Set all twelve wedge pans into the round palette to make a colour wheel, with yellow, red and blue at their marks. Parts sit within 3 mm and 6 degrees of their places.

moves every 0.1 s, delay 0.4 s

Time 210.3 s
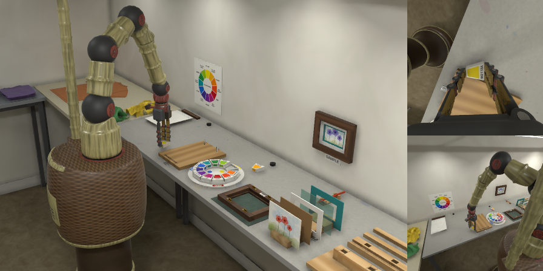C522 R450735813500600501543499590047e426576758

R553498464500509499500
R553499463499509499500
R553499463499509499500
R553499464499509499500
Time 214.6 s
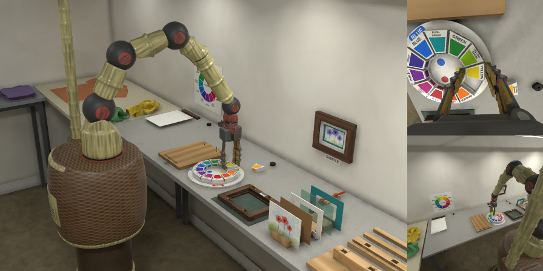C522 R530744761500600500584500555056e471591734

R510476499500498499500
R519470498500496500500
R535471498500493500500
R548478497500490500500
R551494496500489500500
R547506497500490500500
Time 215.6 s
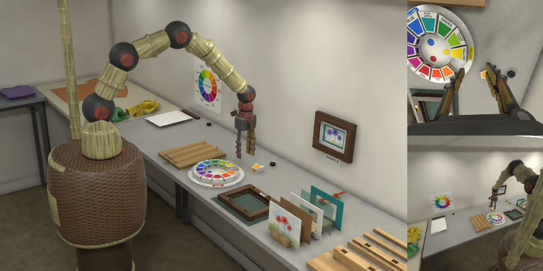C522 R552731760499600500574500567056e479594731

hold
hold
hold
hold
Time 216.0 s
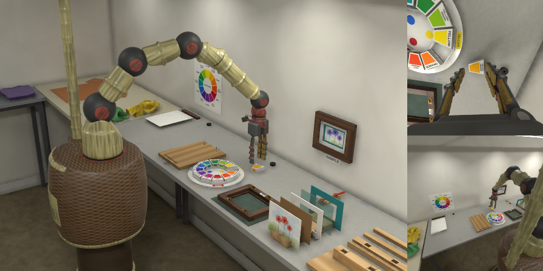C522 R561737760499600500569501573056e484601732

hold
hold
hold
hold
R498505500
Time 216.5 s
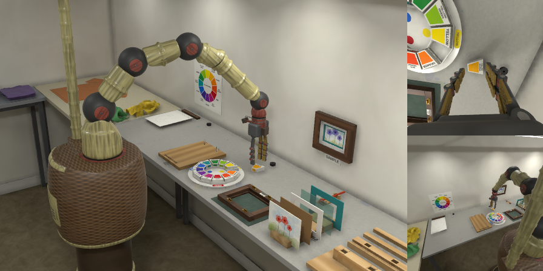C522 R561738760500600500568500573056e484601732

R498511501
R498516501
R500514501500500500490
R499510499
R500504499
R499500499
hold
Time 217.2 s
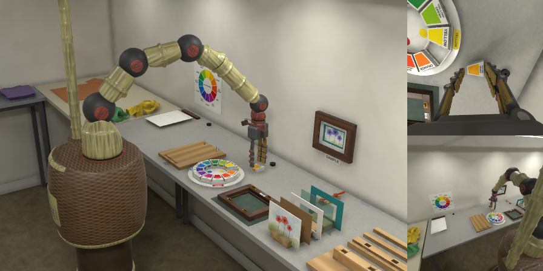C522 R561743761500600500568500573056e486605733

R499499499500500500489
R499499499
hold
R499499499500500500492
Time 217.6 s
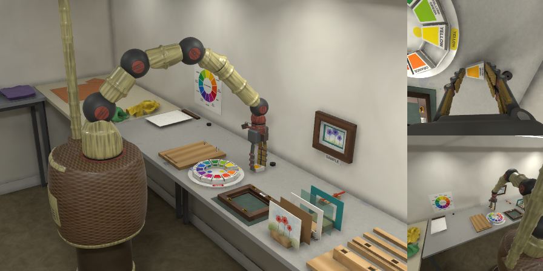C522 R561745761500600500568500573050e486606733

hold
hold
R499493499500500500504
R498486499
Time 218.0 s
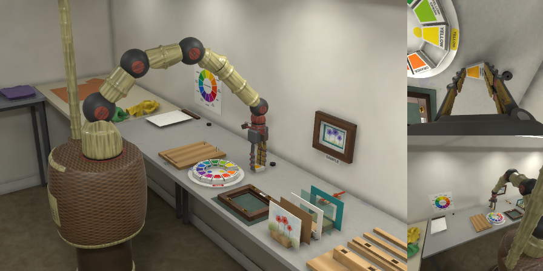C522 R561745761500600500568500573047e486606733

R495473498500503500500
R488465496500508500500
R474465491500518500500
R460474487500528500500
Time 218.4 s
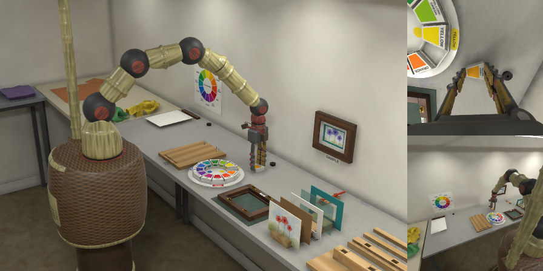C522 R561744760500600500568500573047e485604733

R452489484501535500500
R453502484501536501500
R462511486500531501500
R474512491500524501500
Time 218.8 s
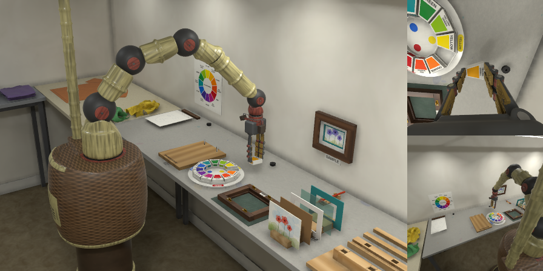C522 R554732758500600500580500559047e476591730

R484508495500515501500
R492504497500508501500
R496501498
hold
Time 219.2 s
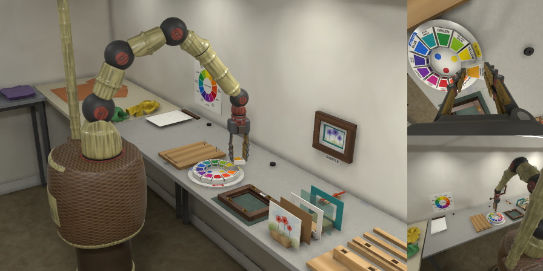C522 R536733752501600500599499517047e470585727

R499498499
hold
hold
hold
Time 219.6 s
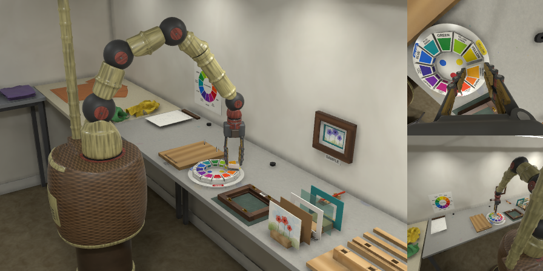C522 R533736751500600500600500506047e469586727

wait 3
R500502499
R500506499
R500510499
R500510499
R499510499500501499500
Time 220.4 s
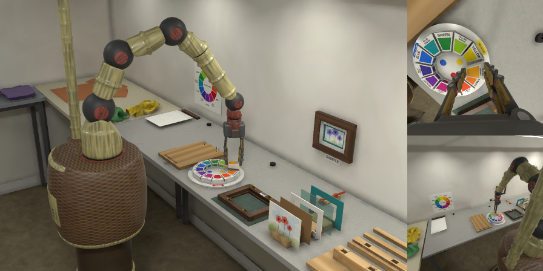C522 R533736751500600500600500506047e470586727

R500508500500501499510
R499506500500500500505
R500503499500500500509
hold
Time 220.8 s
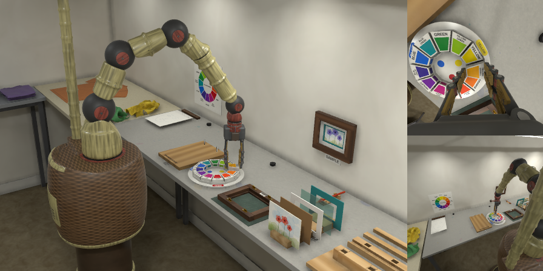C522 R534740751499600500600501506047e472589728

R499499499
hold
hold
hold
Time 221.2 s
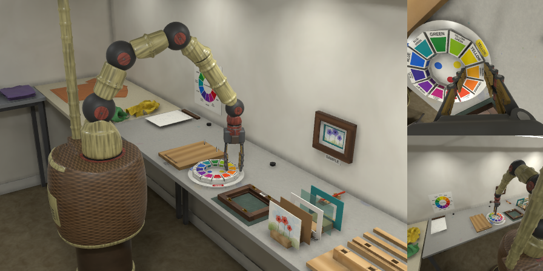C522 R534743751500600500600500505047e473590729

hold
hold
R500491499
R499481499500500500540
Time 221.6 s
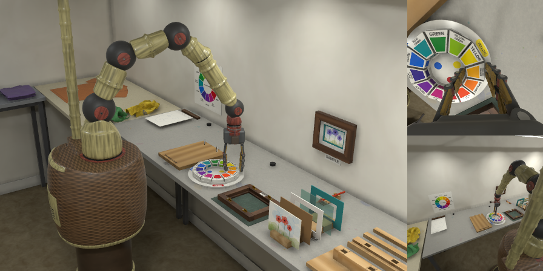C522 R534743751500600500600500505056e473590729

R499466499500500500540
R496455499500500500540
R488447497500500500540
R478447495500500500540
R467451492500500500540
R462459491500500501540
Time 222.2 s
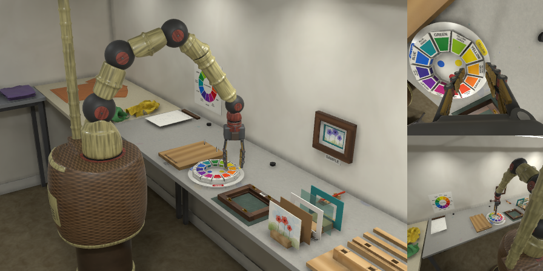C522 R534734751500600500600500505057e467583727

R465473492500500501540
R474486495500500501540
R484496497500500501533
R493499498
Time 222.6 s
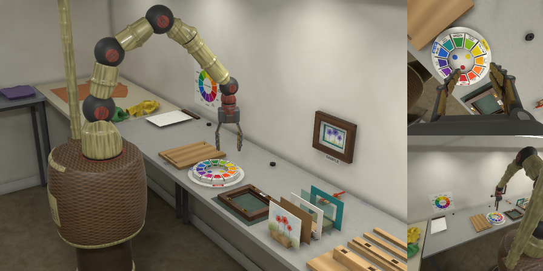C522 R524714749501600500600499505086e451568721

hold
hold
hold
hold
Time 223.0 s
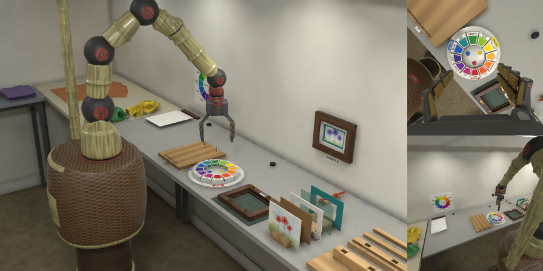C522 R514709747501600500600499505121e444565720

R499498499
hold
hold
hold
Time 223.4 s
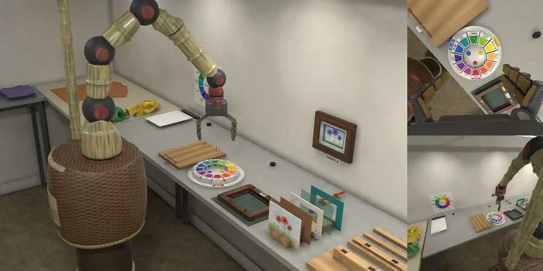C522 R514709747500600500600500505132e444565720

hold
hold
hold
hold
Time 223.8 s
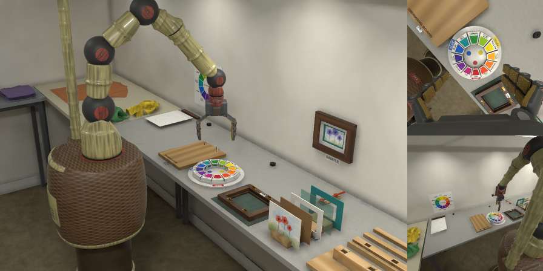C522 R514709747500600500600500505132e444565720

hold
hold
hold
hold
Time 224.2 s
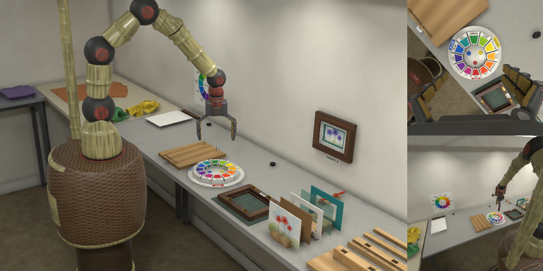C522 R514709747500600500600500505132e444565720

done
